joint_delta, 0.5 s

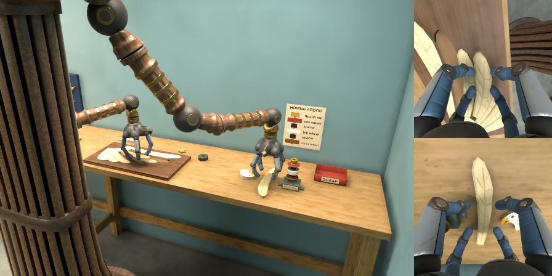R joints 59 30 -22 61 11 -88 -84, 540 -722 928, 0 0 -100, 71 70 0, 81, tips 0 -50 179, 51 0 179, 0 51 179, -51 0 179. L joints -36 1 1 98 5 -98 70, 456 -52 934, -3 -8 -100, -83 -55 7, 52, tips 0 36 178, 36 -1 178, 1 -36 178, -37 0 178. Torso joints 658. Base. Camera -818 -960 1664, 86 35 -38, 38 -93 0

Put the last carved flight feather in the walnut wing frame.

R499498500503499499501501t500500500i500500500m500500500r500500500 L501499501500500500498484t500497499i494506498m495505498r506495498 B500500500
